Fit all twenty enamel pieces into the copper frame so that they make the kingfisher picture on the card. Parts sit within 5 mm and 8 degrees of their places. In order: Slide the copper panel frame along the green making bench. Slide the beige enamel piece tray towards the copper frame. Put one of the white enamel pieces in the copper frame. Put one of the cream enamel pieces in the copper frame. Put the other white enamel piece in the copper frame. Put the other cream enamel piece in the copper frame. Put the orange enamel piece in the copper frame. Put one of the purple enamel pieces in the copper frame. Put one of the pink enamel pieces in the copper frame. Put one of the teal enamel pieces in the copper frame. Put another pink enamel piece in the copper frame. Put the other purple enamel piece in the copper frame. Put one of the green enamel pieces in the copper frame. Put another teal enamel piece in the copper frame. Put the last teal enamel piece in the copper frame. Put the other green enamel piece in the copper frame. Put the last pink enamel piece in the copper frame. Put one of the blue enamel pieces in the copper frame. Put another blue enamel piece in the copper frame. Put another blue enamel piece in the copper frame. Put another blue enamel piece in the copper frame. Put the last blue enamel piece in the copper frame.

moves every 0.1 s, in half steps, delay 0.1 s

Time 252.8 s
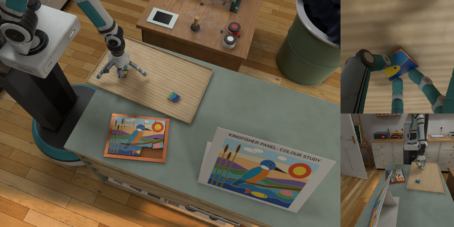C565 R448771436500600500491500600033t500479648i612464629m515523648r485521648l388464629e400619437

R502466484500512500500
R507472469500528500500
R517480444500550500500
R524488422500570500500
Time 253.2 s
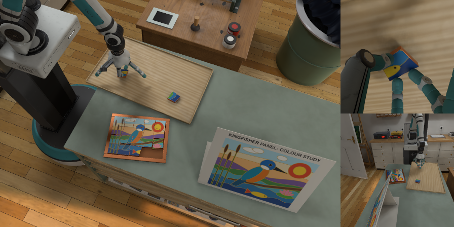C565 R450765429500600500513500599033t500479648i612464629m515522648r485521648l388464629e395617434

R529494404500584500500
R532498399500590500500
R532498397500592500500
R532498397498592500500
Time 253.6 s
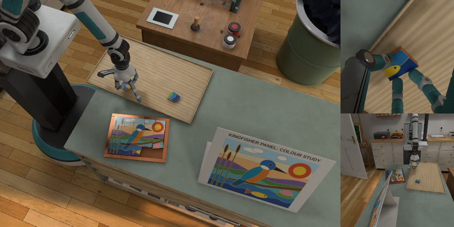C565 R458764408500600501572499569033t500479648i612464629m515522648r485521648l388464629e399620425

R530498396498594501500
R530498396500594500500
R532498397498592500500
R532498397498592500500
